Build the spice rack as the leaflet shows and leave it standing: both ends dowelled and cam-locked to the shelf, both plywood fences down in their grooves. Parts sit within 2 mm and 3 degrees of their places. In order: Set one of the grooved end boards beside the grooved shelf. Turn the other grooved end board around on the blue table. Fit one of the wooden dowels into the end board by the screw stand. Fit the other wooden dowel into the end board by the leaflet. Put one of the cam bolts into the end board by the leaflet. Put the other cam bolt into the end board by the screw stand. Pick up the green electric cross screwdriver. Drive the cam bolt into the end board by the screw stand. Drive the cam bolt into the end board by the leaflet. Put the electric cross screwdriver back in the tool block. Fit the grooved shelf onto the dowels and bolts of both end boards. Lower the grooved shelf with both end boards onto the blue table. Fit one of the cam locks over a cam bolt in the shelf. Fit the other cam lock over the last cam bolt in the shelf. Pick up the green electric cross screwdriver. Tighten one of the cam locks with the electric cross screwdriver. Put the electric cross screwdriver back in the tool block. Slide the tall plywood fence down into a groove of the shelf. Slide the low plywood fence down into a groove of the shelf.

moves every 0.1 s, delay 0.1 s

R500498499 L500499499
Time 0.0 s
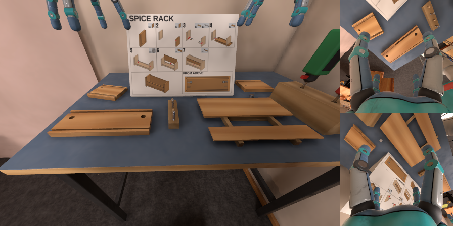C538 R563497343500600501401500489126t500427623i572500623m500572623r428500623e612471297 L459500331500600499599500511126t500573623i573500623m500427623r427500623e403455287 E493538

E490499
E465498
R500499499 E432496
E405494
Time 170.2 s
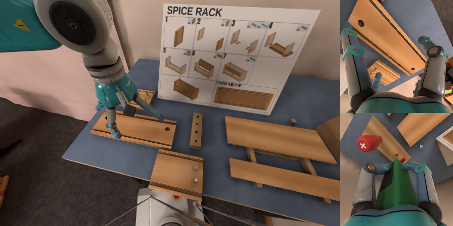C551 R628531285501600500515500599035t500476622i524500622m500524622r476500622e645438226 L473563299500600500478500402114t500563623i595500609m500436623r410500614e403503280 E495552

R502539498 L502499501
R505502504500500501500
L501498501
hold
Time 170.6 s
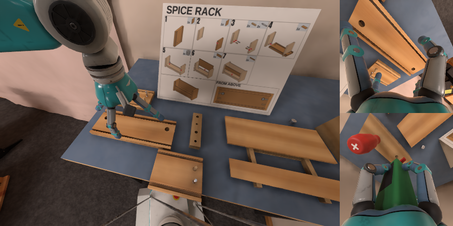C552 R628534286500600499515501599035t500476622i524500622m500524622r476500622e644439228 L473563299500600500478500402114t500563623i595500609m500436623r410500614e402503279 E495552

hold
hold
hold
hold
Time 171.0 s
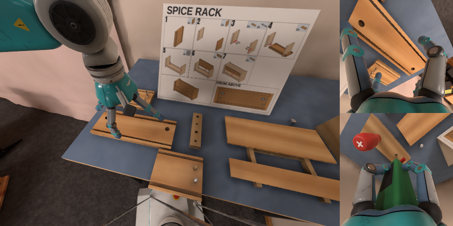C551 R629532286501600500515500599035t500476622i524500622m500525622r476500622e645439227 L473563299500600500478500402114t500563623i595500609m500436623r410500614e403503280 E495552

R499497498
R499499498
R499500497
R499500497
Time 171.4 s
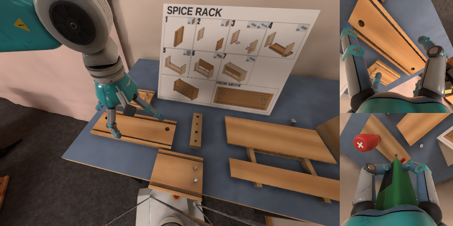C551 R629532286501600500515499599035t500476622i524500622m500525622r476500622e645439227 L473563299500600500478500402114t500563623i595500609m500436623r410500614e403503280 E495552

R499501498
R499503499
R500503499
R500503499
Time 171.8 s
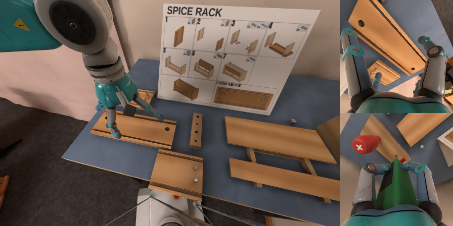C551 R628534285501600501515499599035t500476622i524500622m500525622r476500622e645439228 L473563299500600500478500402114t500563623i595500609m500436623r410500614e403503280 E495552

R500503499
R500503499
R499503499
R499503499
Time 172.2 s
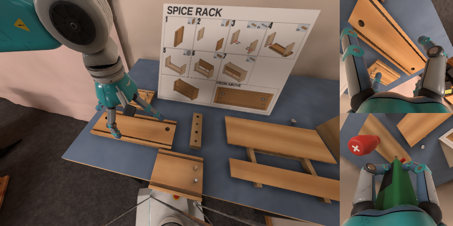C551 R629536285501600501515499599035t500476622i524500622m500525622r476500622e645439229 L473563299500600500478500402114t500563623i595500609m500436623r410500614e403503280 E495552

R500503499
R500503499
R500503499
R499503499
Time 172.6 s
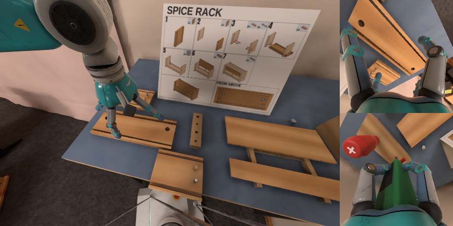C551 R628538285501600501515499599035t500476622i524500622m500525622r476500622e645440231 L473563299500600500478500402114t500563623i595500609m500436623r410500614e403503280 E495552

R499503499
R500503499
R500503499
R499503499
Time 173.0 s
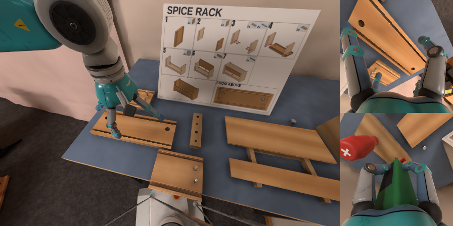C551 R628541285501600501515499599035t500476622i524500622m500525622r476500622e646441232 L473563299500600500478500402114t500563623i595500609m500436623r410500614e403503280 E495552

R499503499
R499503499
R499502499
R500500499
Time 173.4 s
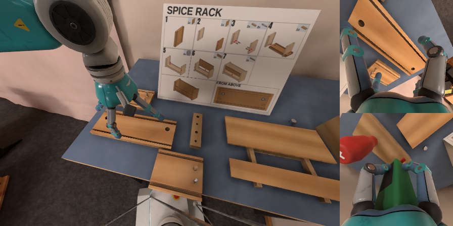C551 R628543285501600501515499599035t500476622i524500622m500525622r476500622e646441233 L473563299500600500478500402114t500563623i595500609m500436623r410500614e403503280 E495552

hold
hold
R499500499t500527484i463500475m500463475r537500475
R499502499t500511495i484500493m500483493r517500493
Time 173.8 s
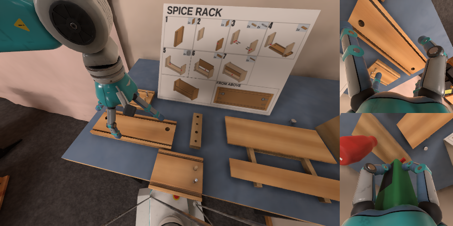C551 R628543285501600501515499599035t500476622i524500622m500525622r476500622e646442234 L473563299500600500478500402114t500563623i595500609m500436623r410500614e403503280 E495552

Rt500499500i500500501m500500501r500500501
Rt500498500i502500500m500501500r499500500
R500499499t500497500i503500500m500502500r498500500
Rt500497499i503500499m500503499r497500499
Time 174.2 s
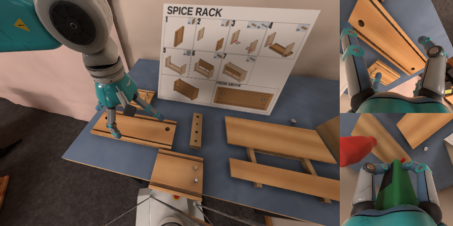C551 R628544286501600501515499599039t500474622i526500623m500527623r473500623e646442234 L473563299500600500478500402114t500563623i595500609m500436623r410500614e403503280 E495552

Rt500493500i508500500m500507500r493500500
Rt500493501m500508500r492500500
Ri506500501m500505501r495500501
L500501499
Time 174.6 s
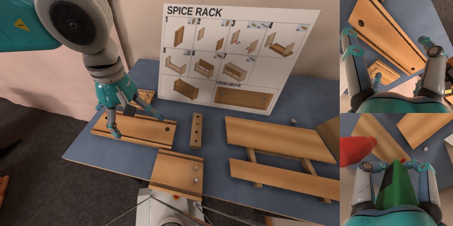C551 R628544285501600500515499599051t500468622i532500622m500532622r468500623e646442234 L473563299500600500478500402114t500563623i595500609m500436623r410500614e403503280 E495552

L501510499
L501520499500501500500
L501526499
L501528499
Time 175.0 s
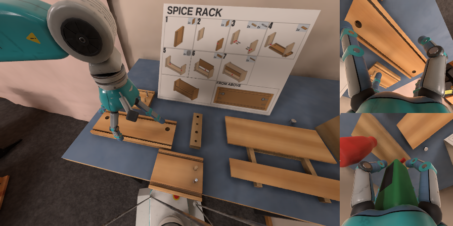C551 R628544285501600500515499599055t500466623i534500623m500535623r465500623e646442234 L473568299500600500478500403114t500563623i595500609m500436623r410500614e404505279 E495552

L501522499
L500513499
L500507499
L500504499
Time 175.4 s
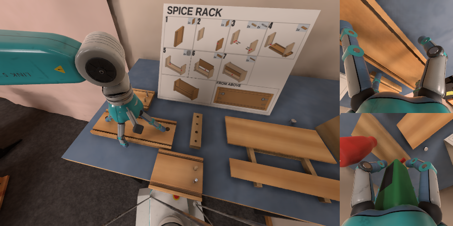C551 R628544285501600500515499599055t500466623i534500623m500535623r465500623e646442234 L473578299500600500477500403114t500563623i595500609m500436623r410500614e406509277 E495552

L500502500r495500496
Lr495500496
Lr495500496
hold
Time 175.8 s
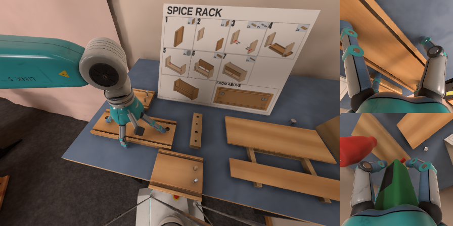C551 R628544285501600500515499599055t500466623i534500623m500535623r465500623e646442234 L473580299499600500477500403114t500563623i595500609m500436623r407500611e406509277 E495552

Lr497500497
L500498499r499500499
Lt500495500m500505500
Li501500499
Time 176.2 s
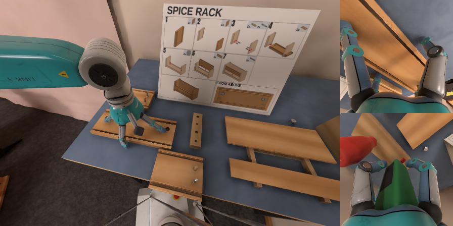C551 R628544285501600500515499599055t500466623i534500623m500535623r465500623e646442234 L473580299500600500477500403114t500563623i596500609m500436623r404500609e406509277 E495552

Lm500505500
Lt500498500m500505500
Li501500499m500505500
Lt500498500m500505500
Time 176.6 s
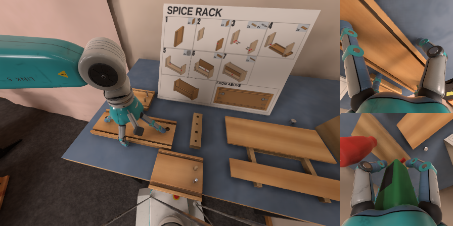C551 R628544285501600500515499599055t500466623i534500623m500535623r465500623e646442234 L473580299500600500477500403104t500558623i595500609m500441623r405500610e406509277 E495552

Lt500497500m500505500
Lt500497500m500505500
Lt500497500m500505500
Lt500497500m500499500
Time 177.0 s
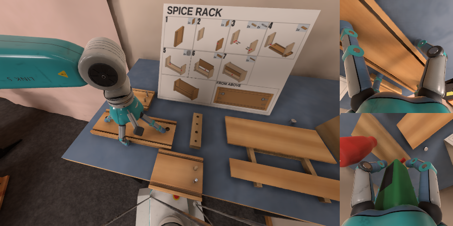C551 R628544285501600500515499599055t500466623i534500623m500535623r465500623e646442234 L473579299500600500477500403096t500556623i595500610m500446623r405500610e406509277 E495552

Lt500497500m500499500
Lt500501500m500501500
Lt500486500i499500500m500524498r501500500
Lt500470495i497500502m500545489r502500502
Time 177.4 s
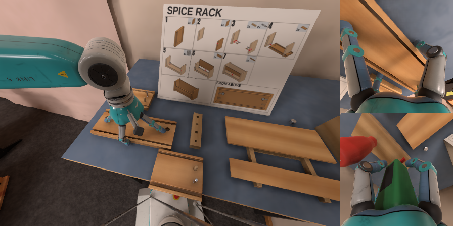C551 R628544285501600500515499599055t500466623i534500623m500535623r465500623e646442234 L473579299500600500477500403095t500554623i595500610m500446623r405500610e406509277 E495552

Lt500459489i495500504m500557477r505500504
Li494500505r506500504
Lt500458487i494500505m500556475r507500505
Li493500505r505500504
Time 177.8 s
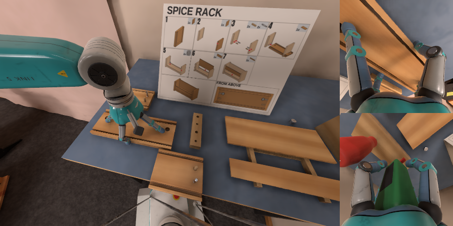C551 R628544285501600500515499599055t500466623i534500623m500535623r465500623e646442234 L473579299500600500477500403089t500552623i592500612m500449623r408500612e406509277 E495552

Lr505500504
hold
Lt500459488i495500504r506500504
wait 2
L500500500i493500505
hold
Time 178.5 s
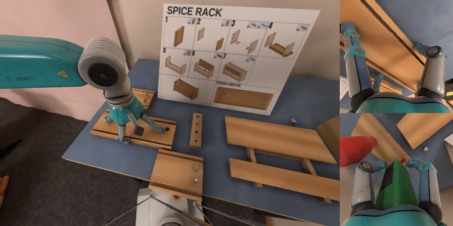C551 R628544285501600500515499599055t500466623i534500623m500535623r465500623e646442234 L473579299500600500477500403089t500551623i592500612m500449623r408500612e406509277 E495552

hold
R500480500 L500493500500501500500i495500504
R500461500 L500484500
R498450500 L499466499e493489504
R496447501501499500500 L497450498499497498500i493500505
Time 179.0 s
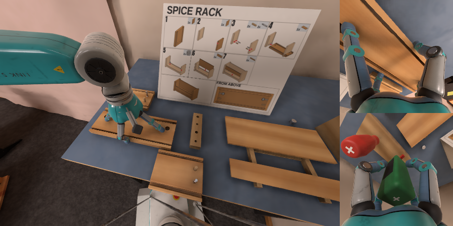C551 R628536285501600500515499599055t500466623i534500623m500535623r465500623e645439229 L473577299500600500477500403089t500551623i592500612m500449623r408500612e405508278 E495552

R488456505501491500500 L491443498495488491500
R478469510501481500500 L485444497491480485500
R468483516501474501500 L484451495489476482500
R462493519502469501500 L488456493488475483500
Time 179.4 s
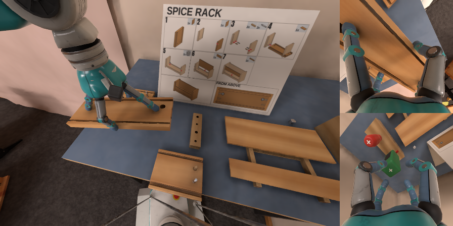C551 R623518288501600502500498600055t500466623i534500623m500535623r465500623e644437223 L470554298513599494493494400089t500551623i592500613m500449623r408500612e395501277 E495552

R459498520502467501500 L497467490483476489500
R459498520502467502500 L507479488478478495500
R460498520502467502500 L515489487476479499500
R459498519502467501500 L519494485476480500500
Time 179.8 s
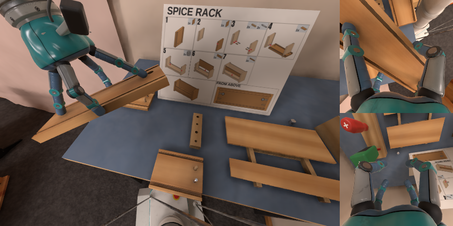C551 R606516297498600505454495588055t500466623i534500623m500535623r465500623e645439237 L469540294534591478526468409089t500551623i592500613m500449623r408500612e387500272 E495552

R459498517503467501500e492505539 L520496484475479499500
R461499514503468501500 L519497484475479499500
R463501510502467500500 L519497484475479499500
R465503506502467499500 L520496483476479499500
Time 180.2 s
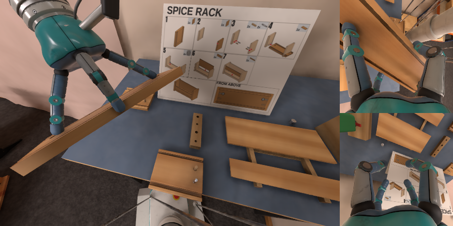C551 R588515305494600506417492555055t500466623i534500623m500535623r465500623e642442254 L477538287545579458551439440089t500551623i592500612m500449623r408500612e392505272 E495552

R467504502503467498500 L520496483476479499500e506520486
R468505499503468498500 L519497483475479499500
R468505498503468498500 L519497483475479499500
R468506499503467497500 L519497483476479499500
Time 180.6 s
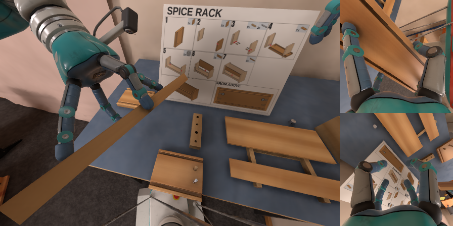C551 R573518307494600507400494507055t500466623i534500623m500535623r465500623e636445268 L486537279561560448563424486089t500551623i592500612m500449623r408500612e394514267 E495552

R468506499503467497500 L519497482476479499500
R469507497502468498500 L519497482475479499500
R472512493502468498500e480508524 L519496482475479499500
R475518490501467498500e478509523 L519496482476479499500
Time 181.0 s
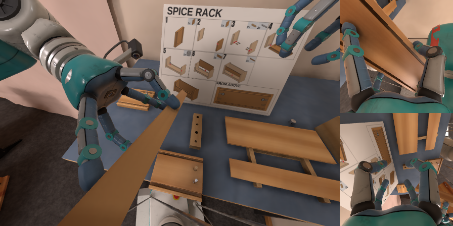C551 R559521307495600508409499458055t500466623i534500623m500535623r465500623e628449281 L495536272578540452560428535089t500551623i592500612m500449623r408500612e395522257 E495552

R478524485500467498500 L519497481476479499500
R482529482499468497500 L519497482476479499500
R484533479498468497500 L520496483475479499500
R484535478498467498500 L520496486474481498500
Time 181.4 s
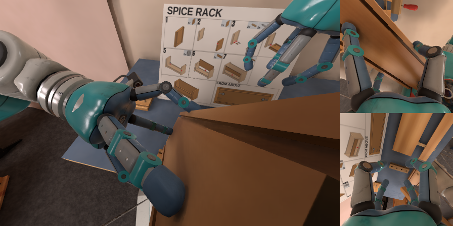C551 R549532301496600505441502419055t500466623i534500623m500535623r465500623e619455291 L504534265591524467541449575089t500551623i592500612m500449623r408500612e394529244 E495552

R484536477499467498500 L521493492471488496500
R485535478499469498500 L521493499470495494500i494500504r505500504
R488528483499475498500 L518497503473498494500
R492519488499482498500 L512501504479499495500
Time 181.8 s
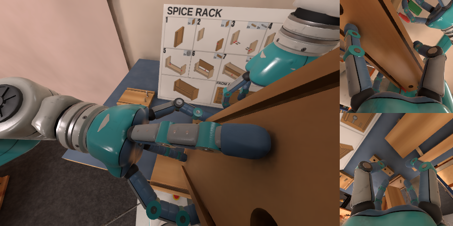C551 R541548291499600501488501401055t500466623i534500623m500535623r465500623e609466298 L512534262597509477524482595091t500551623i590500614m500447623r407500611e400535235 E495552

R496510493500490499500 L507503502487500497500
L502505500
L500505500
hold
